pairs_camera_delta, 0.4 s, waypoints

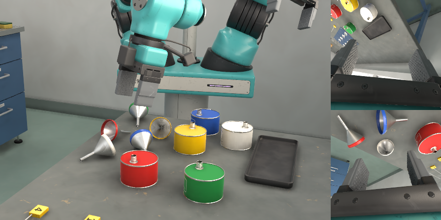R -64 -31 890, -24 95 19, 54 29 -79, 71. L 302 -230 1070, -28 95 -11, 86 30 41, 94. Camera 382, 3 -95 -32

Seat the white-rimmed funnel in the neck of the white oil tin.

R: position x=+0 y=+1 z=+0 rotation rx=+0.1 ry=+0.6 rz=-0.8 | L: position x=+10 y=-1 z=-2 rotation rx=+9.8 ry=-32.4 rz=+3.8
